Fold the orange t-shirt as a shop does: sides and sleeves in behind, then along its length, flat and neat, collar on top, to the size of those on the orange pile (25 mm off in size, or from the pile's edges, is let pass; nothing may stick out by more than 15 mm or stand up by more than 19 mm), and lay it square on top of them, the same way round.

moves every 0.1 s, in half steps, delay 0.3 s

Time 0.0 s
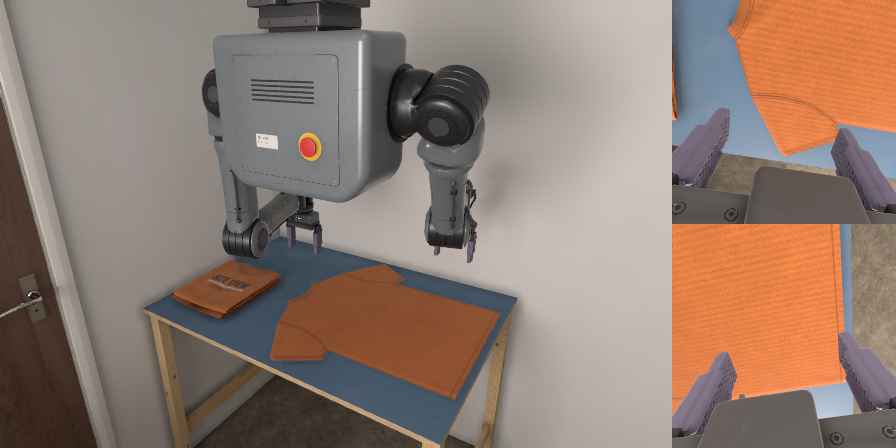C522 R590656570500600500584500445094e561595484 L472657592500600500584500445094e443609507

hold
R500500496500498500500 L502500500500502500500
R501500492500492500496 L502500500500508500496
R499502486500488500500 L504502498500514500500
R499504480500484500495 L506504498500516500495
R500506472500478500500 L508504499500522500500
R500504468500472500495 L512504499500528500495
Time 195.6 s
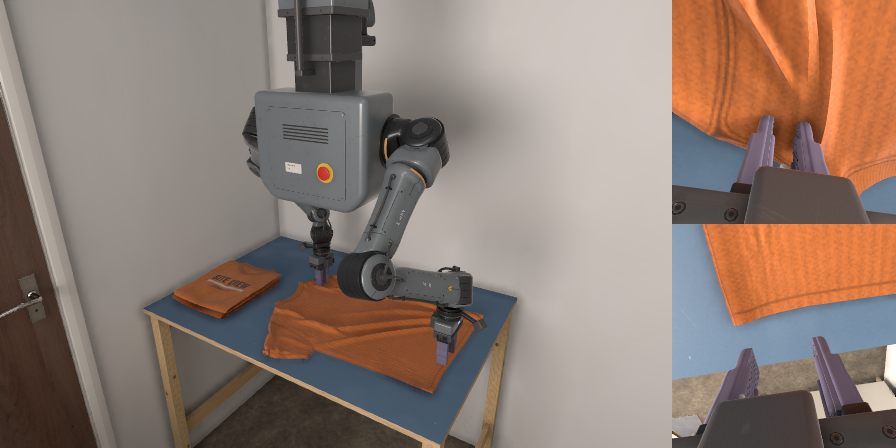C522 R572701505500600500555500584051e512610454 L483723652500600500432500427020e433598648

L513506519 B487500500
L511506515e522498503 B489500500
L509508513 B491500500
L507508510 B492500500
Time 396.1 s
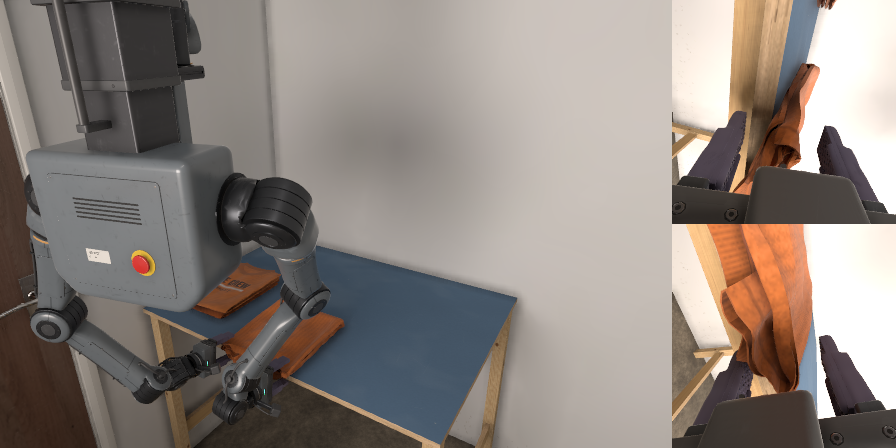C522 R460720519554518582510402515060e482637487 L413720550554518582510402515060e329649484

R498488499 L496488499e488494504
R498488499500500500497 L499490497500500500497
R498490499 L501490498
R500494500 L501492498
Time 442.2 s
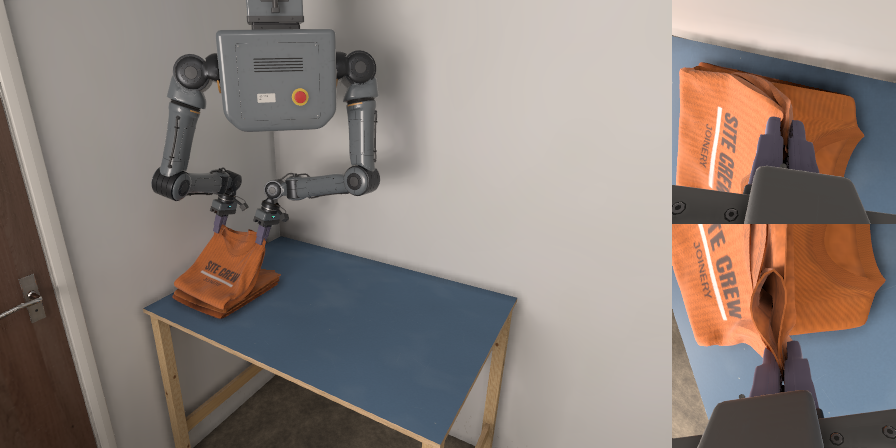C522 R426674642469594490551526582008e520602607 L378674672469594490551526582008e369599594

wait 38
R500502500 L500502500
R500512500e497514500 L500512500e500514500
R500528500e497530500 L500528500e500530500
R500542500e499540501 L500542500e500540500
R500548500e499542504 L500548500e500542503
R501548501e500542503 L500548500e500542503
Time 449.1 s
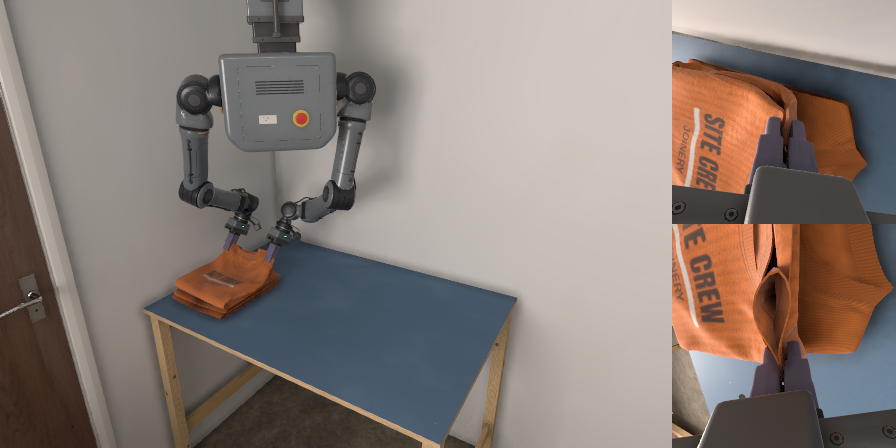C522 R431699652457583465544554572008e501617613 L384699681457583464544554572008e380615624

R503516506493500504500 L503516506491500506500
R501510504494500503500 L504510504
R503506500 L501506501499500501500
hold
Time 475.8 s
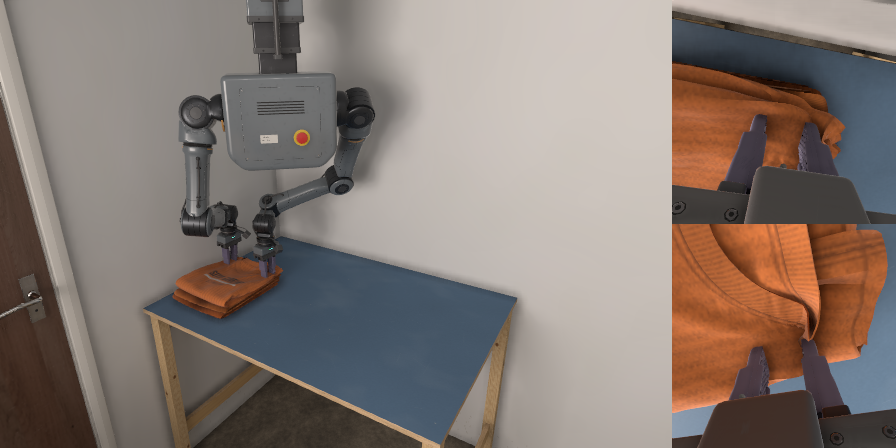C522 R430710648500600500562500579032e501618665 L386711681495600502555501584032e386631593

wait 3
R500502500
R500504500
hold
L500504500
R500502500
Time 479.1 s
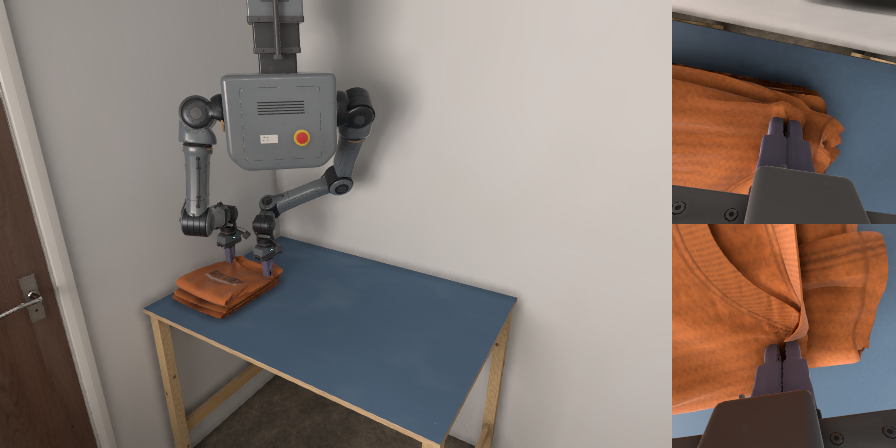C522 R430711648500600501562500579006e501619665 L386712681495600503555500584004e386631593

hold
L500504497
hold
hold
hold
hold
hold
hold
L500506497
hold
hold
L500504497
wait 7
L500506497
hold
hold
L500504497
R500504497
hold
hold
hold
R500502497
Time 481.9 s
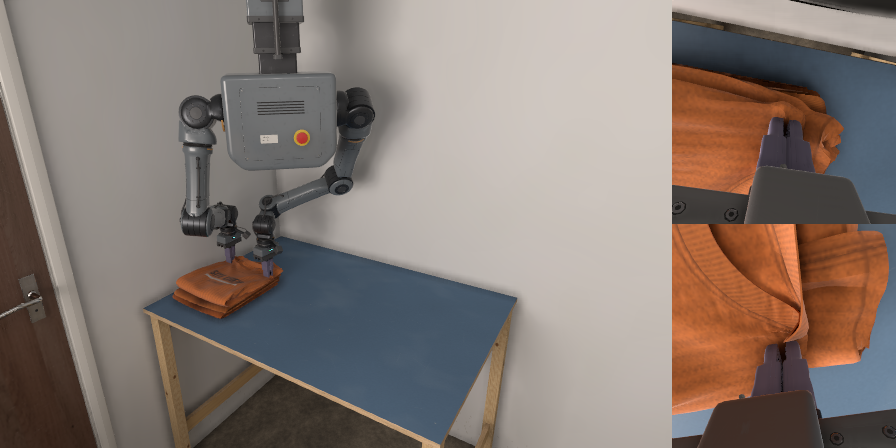C522 R430711648500600501562500579006e501619665 L386712681495600503555500584004e386631593

hold
hold
hold
hold
R501504499
hold
L500504497
hold
hold
hold
hold
hold
hold
hold
hold
hold
hold
hold
hold
hold
hold
hold
hold
R500502497
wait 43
R500500497497500500500 L500500497
R500494497496500501500 L500496497496500501500
R499488499494500506500 L500490497494500503495
R500482500493500507500 L500482497493500504500
R500478500491500506495 L500478497491500506500
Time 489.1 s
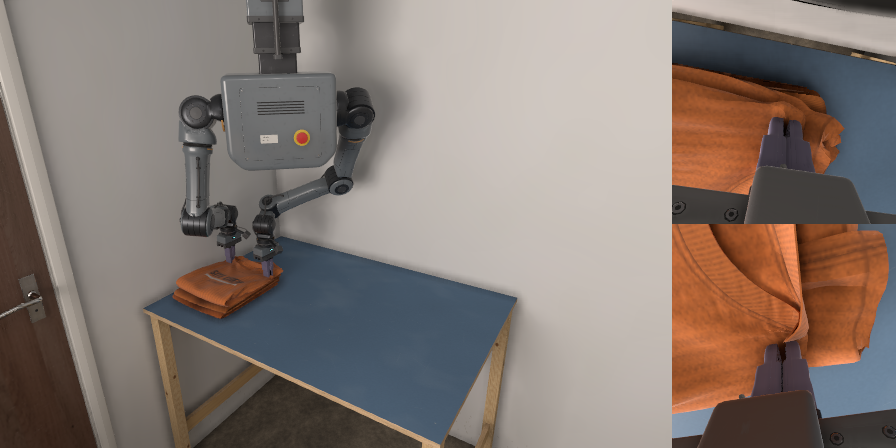C522 R430711648500600499562501579006e502619665 L385711681495600502555501584003e386632593

R500478500491500506500 L499478499491500506500
R499480499494500506500 L497480500493500504500
R500480497493500504500 L499482499493500504500
R499482496491500506500 L499482499491500506500
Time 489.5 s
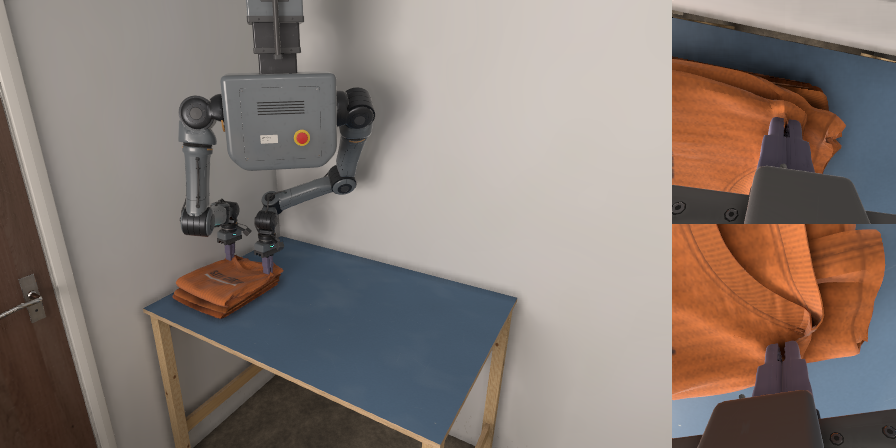C522 R430707648495600494562508578004e506618667 L386707681492600497555508584002e385632595

R499482499491500506500 L499480499491500506500
R499482499491500506500 L499482499491500506500
R497484497494500506500 L497484497493500504500
R497488497496500504500 L497486497494500503500
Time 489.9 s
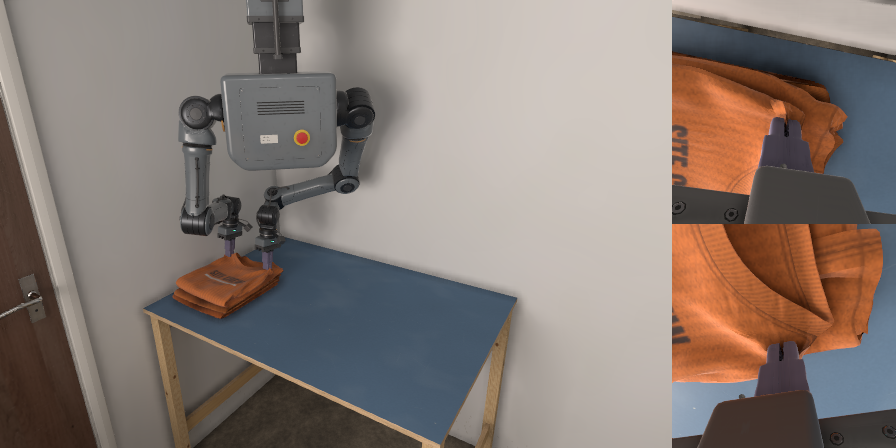C522 R430702647491599488561515578002e509618668 L385703680488599491554514583002e384632597

R500492497494500503500 L500492497494500503500
hold
R500500500
hold
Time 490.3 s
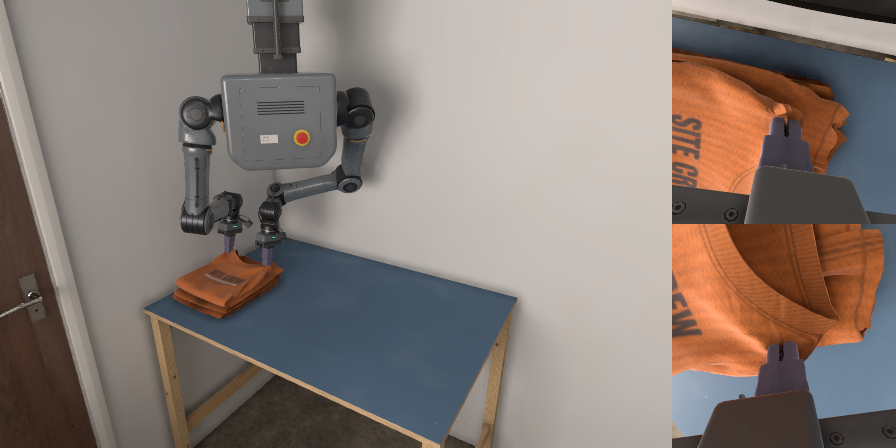C522 R429699647488598484561521577002e511618668 L385699680485598486554520582002e384632599

hold
hold
hold
R499494499 L499494499
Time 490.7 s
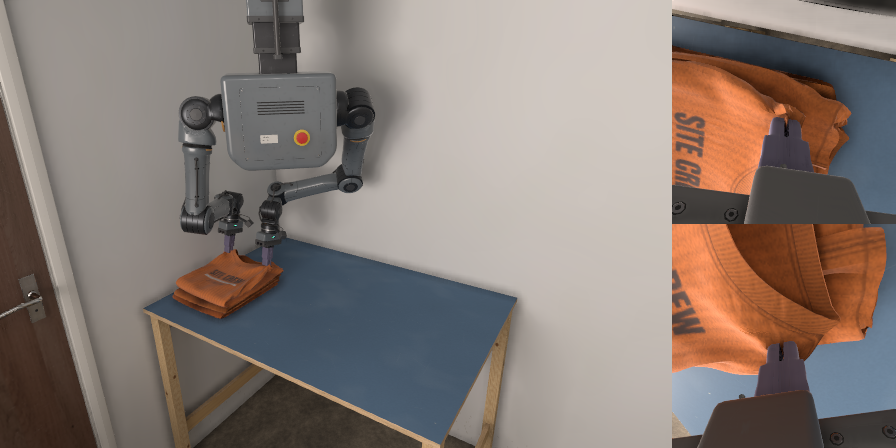C522 R430699647487598483561521576002e511618668 L385699680485598485554521582002e384632599

R499488499499498501500 L499488499499500501500
R499482499 L499482499
R499478499497500503500 L499476499497500503500
R499474499496500504500 L497474497496500504500
R500472497496500504500e505492511 L497472500496500504500
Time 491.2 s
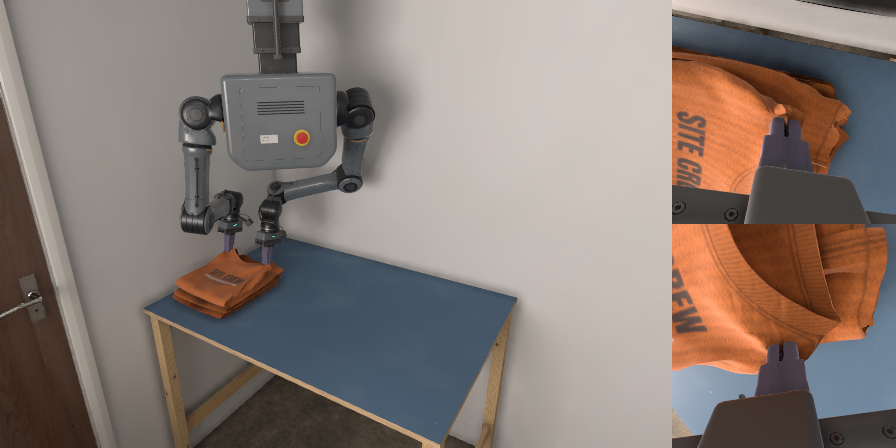C522 R429697647487598482560522577002e511617669 L385698679484598484553522582002e384632599

R500474500497500503500e504488516 L499472501494500503500
R501476501497500503500e504488518 L500474500494502503500
R503478503494500503500e505486520 L501476501496500504500
R501478501494500503500e507486518 L500478503496500504500
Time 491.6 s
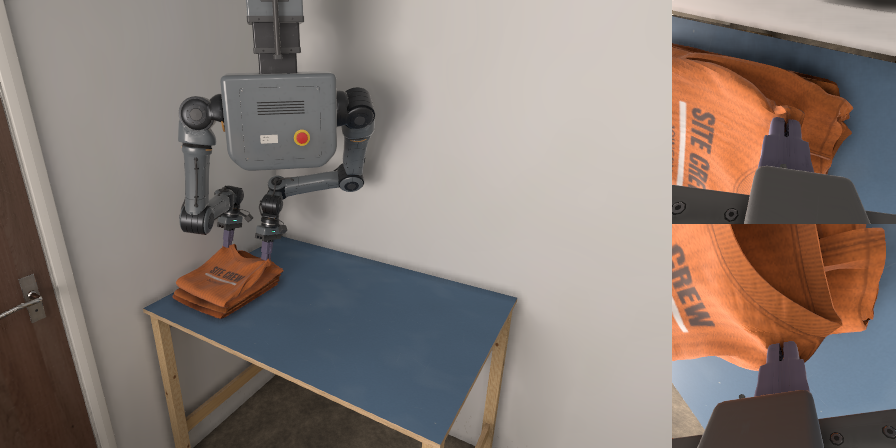C522 R429691646484597480560526576002e513616671 L384691679482597482553525581002e384632600

R501480504496500504500e508484517 L501482504494500503500
R503484506496500504500e510484519 L501484504494500503500
R504486507496500504500e511484520 L504486507496500504500
R504486507496500504500e512486516 L503486509496500504500
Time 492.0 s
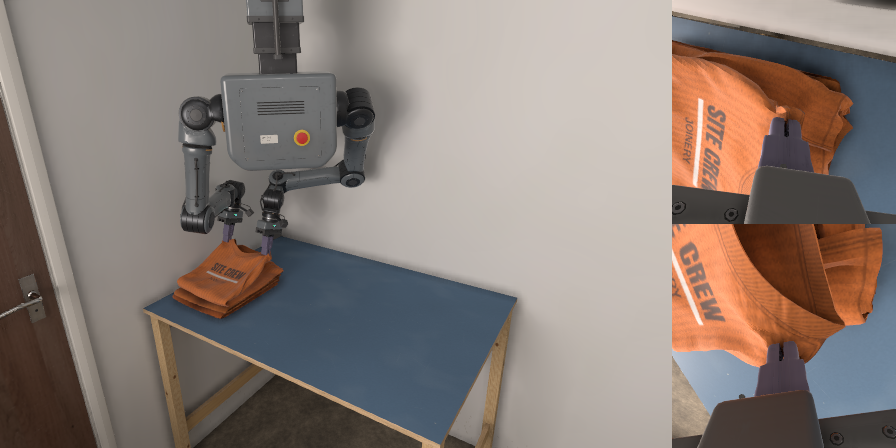C522 R429686647482596477559529575002e514613675 L384686680479595479553529580002e384632602

R506488509496500504500 L504490507494500503500
R508492509494498503500 L506492509496500501500
R508494509496500501500 L506494509497500503500
R506496509497500503500 L504496507497500503500
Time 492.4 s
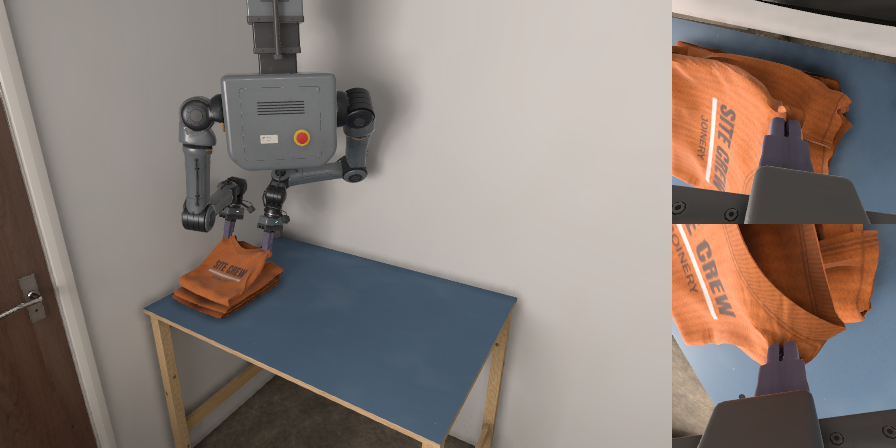C522 R430683648479594474558533574002e517610678 L385683681477594475552534579002e384631606

R504498507 L503498506497500503500
R504500507499500501500 L504498504
hold
hold
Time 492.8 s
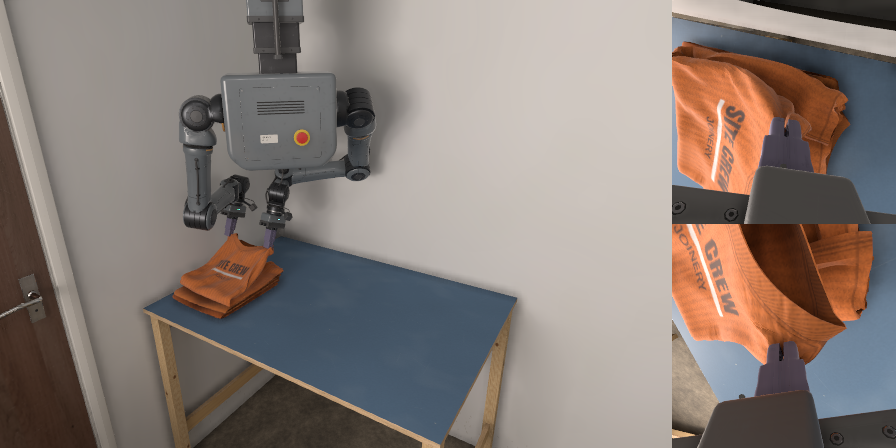C522 R432682650477593471557537573002e520609679 L386682683475593473551536578002e384631609

hold
hold
hold
hold
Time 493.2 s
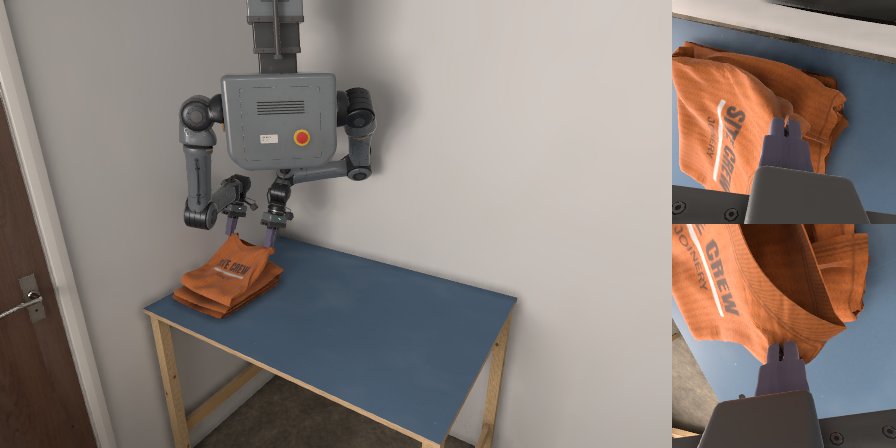C522 R432682651477593471557537573002e520609679 L386682683475593472551537578002e384631610

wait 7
R501502501 L500502503
R504504504501500499500 L503506506501500499500
R504508507504500496500 L506508509504500496500
R506510509506500494500 L506510509507500496500
R507514510509500494500 L507514510507500496500
R508518511509500494500 L510518510509500494500
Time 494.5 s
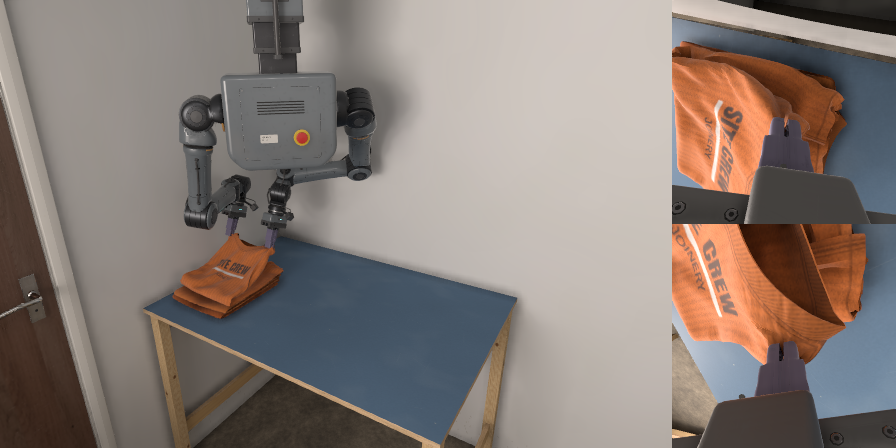C522 R433683652478594472558535574002e520609679 L387683684476594474551535578002e384631610

R508518511507500493500 L510520510510500493500
R507518510507500493500 L507520510510500493500
R506518509510500493500 L504518510509500494500
R506520509510500493500 L506518509509500494500
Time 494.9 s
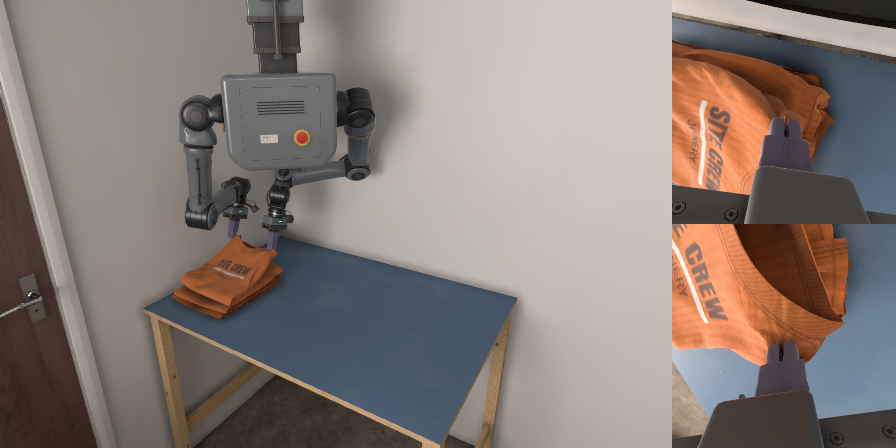C522 R434687654483596478559528576002e518609679 L389687686480596480553528580002e385632608

R506522509509500494500 L506520509509500494500
R506520506507500493500 L504522507510500493500
R506520506509500492500 L504522507510500493500
R503522506510500493500 L504522504509500494500
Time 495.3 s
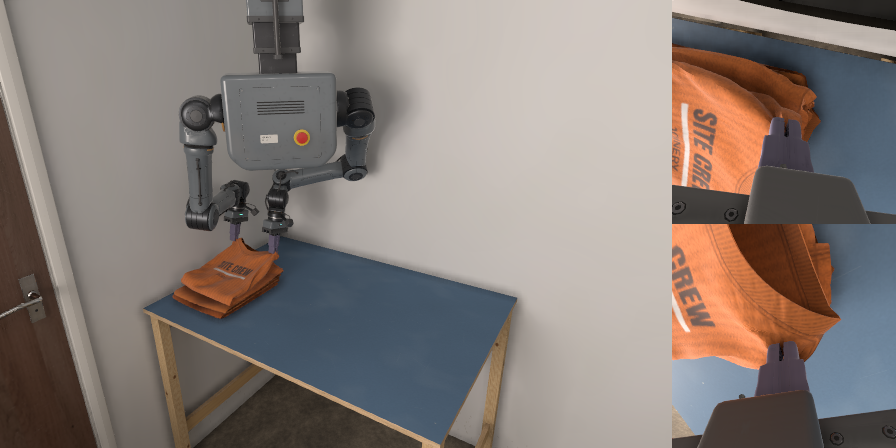C522 R436691656487598485560520577002e516609679 L390691688484598486554520582002e386632607

R504524507510500493500 L503522506509500494500
R504522504509500494500 L503522506510500493500
R503522503507500493500 L503522503510500493500
R501522501509500492500 L503524500510500493500
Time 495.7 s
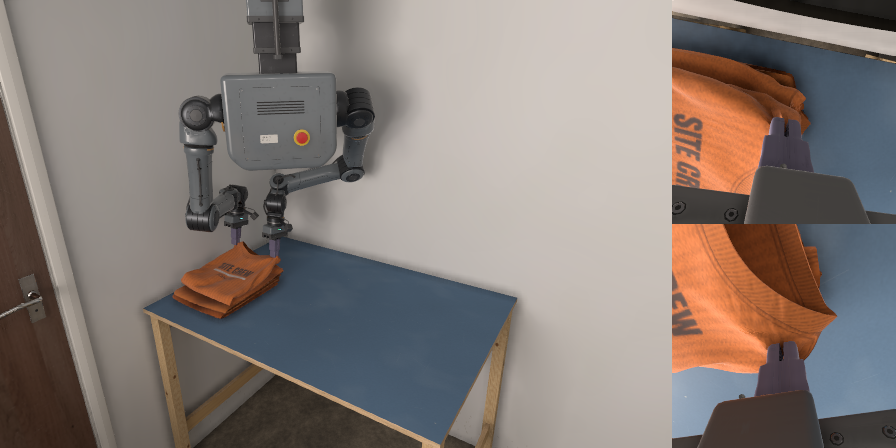C522 R437696657493599491561511578002e512610678 L391696690489599493554512583002e387632604

R500520500509500494500 L500520503509500494500
R500518500507500496500 L500516503507500496500
R501512501504500496500 L501512501506500497500
R500508500503500497500 L500510500
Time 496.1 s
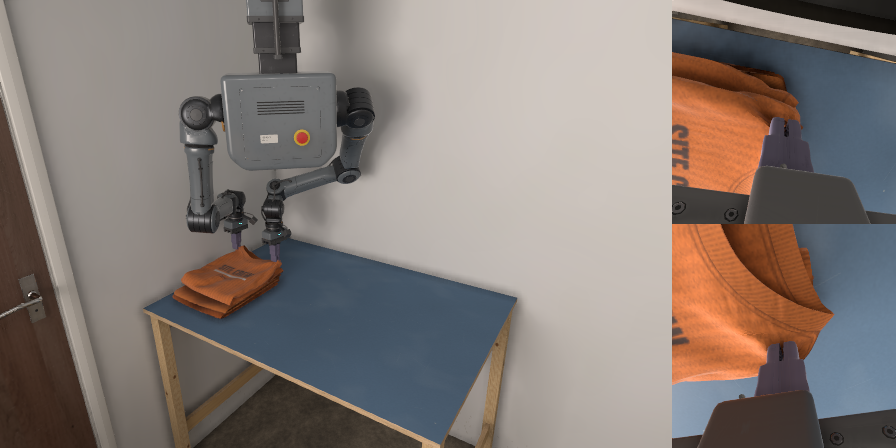C522 R437701658498600497562503579002e508611676 L391701690494600500555504584002e388632601

R500506500 L500506500501500499500
hold
L500500500
hold
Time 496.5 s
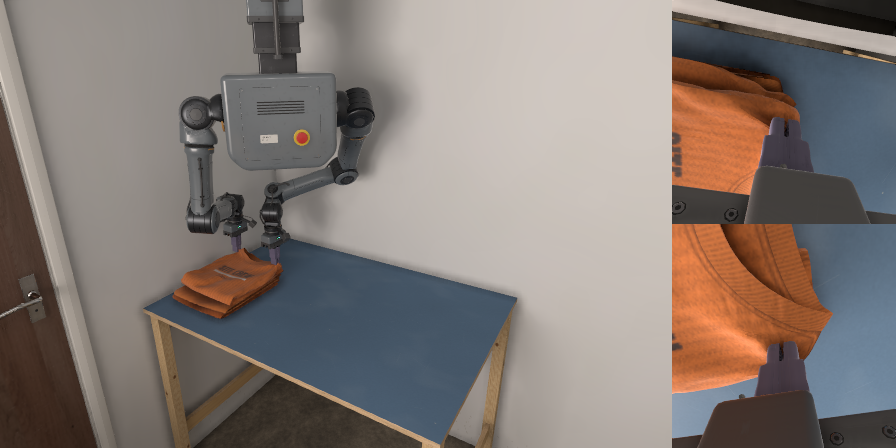C522 R437703658500600500562500579002e506612675 L391703690496600502555501584002e389632600

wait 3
R500504500 L500504500
R500508500 L500508500
R500514500 L500512500
R500518500 L500516500
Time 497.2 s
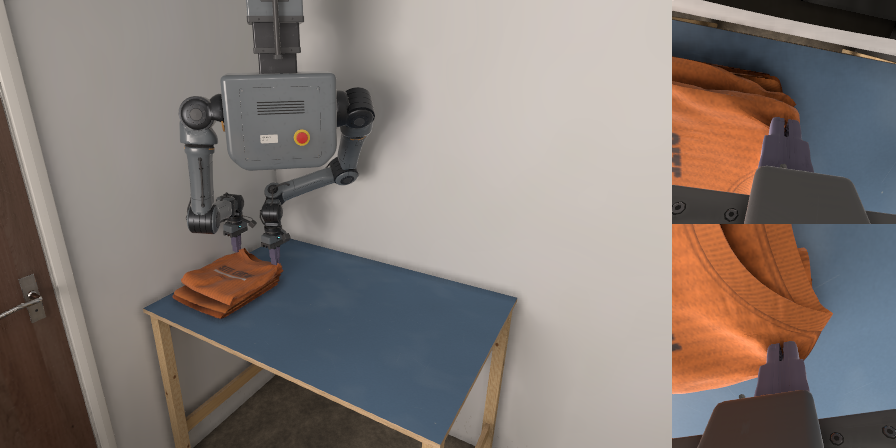C522 R437703658500600500562500579002e506612675 L391704690496600502555500584002e389632600

R500518500 L499518499
R500516500e493500501 L499518499
R500518500 L500516500
R499516501 L500516500
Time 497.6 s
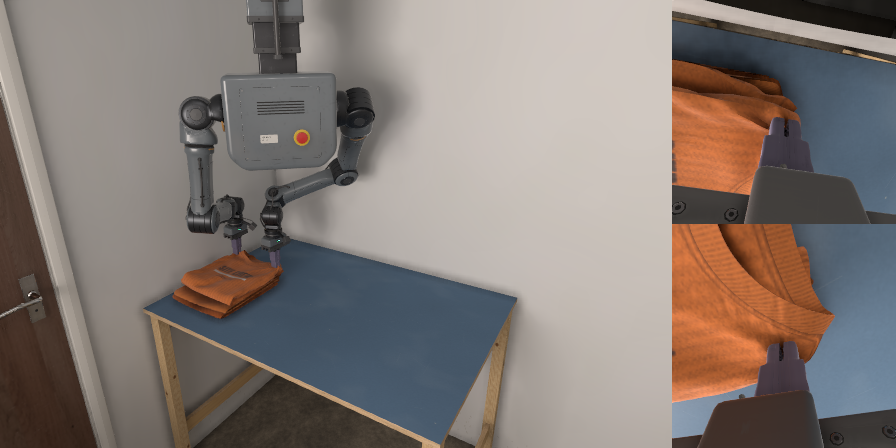C522 R437707658500600500562500579002e506613674 L391707690496600502555501584002e388632601

R499514499501500499500 L500514497
R499510499 L501512499503500500500
R501506499
hold
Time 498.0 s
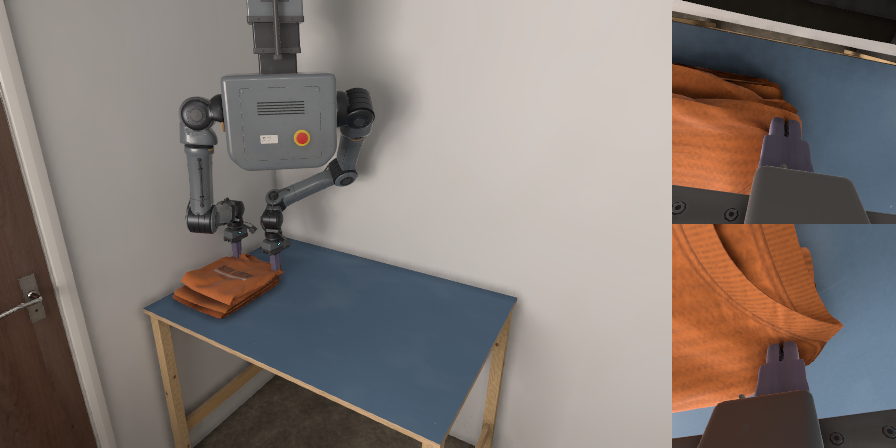C522 R437711658500600500562500579002e505613674 L391710690496600502555500584002e388632601

R501502499
hold
hold
hold
hold
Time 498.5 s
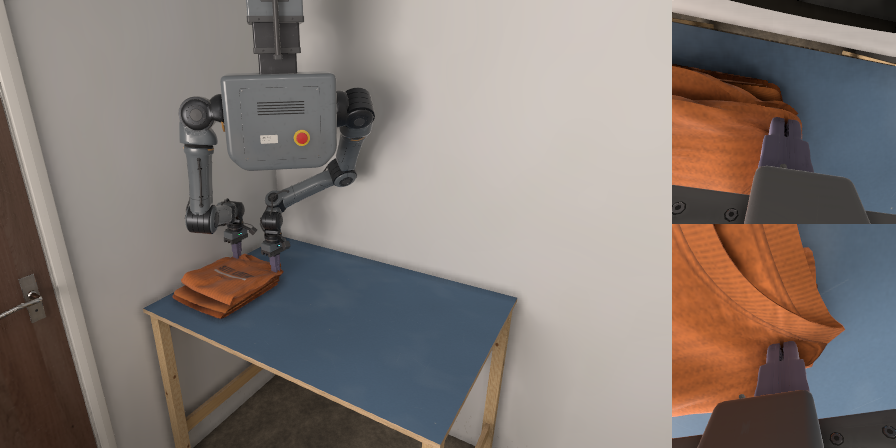C522 R437711658500600500562499579002e504613673 L391711690496600504555499584002e387632601

L500500500
hold
hold
hold
L500500500
hold
hold
hold
L500500500
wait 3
R500502500500500500510 L500502500500500500510
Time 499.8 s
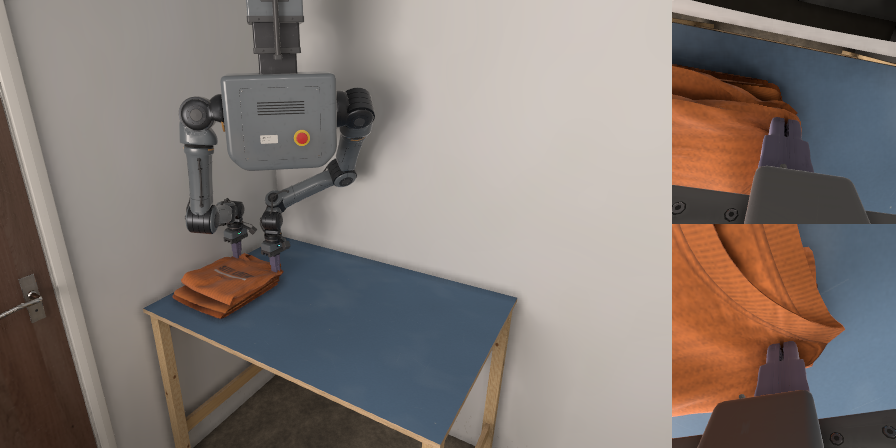C522 R437711658500600500562499579002e505613673 L391710690496600503555500584002e388632601

R500502500500500500506 L500502500500500500506
L500500500
hold
hold
R500500500
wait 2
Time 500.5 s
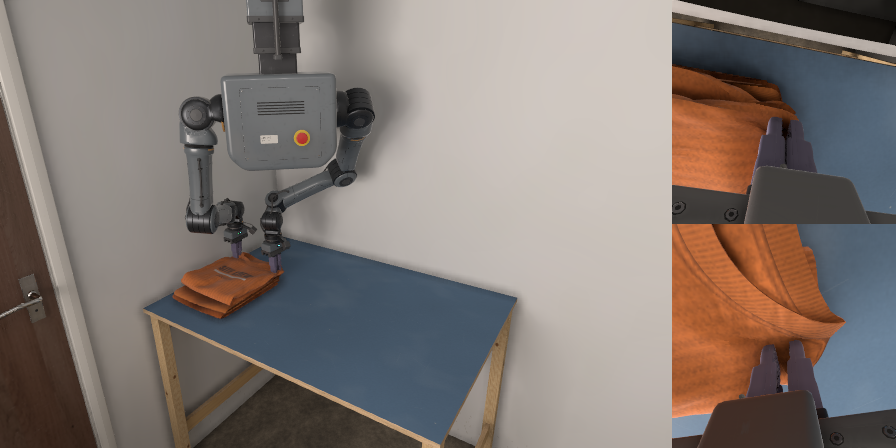C522 R437711658500600500562499579011e505613673 L391710690496600503555500584006e388632601

R500500500500502500506 L500502500500500500506
L501504499
R501502501500500500511 L501506499500500500511
R503502503 L503506500
R504500504500500500517 L503504503500500500517
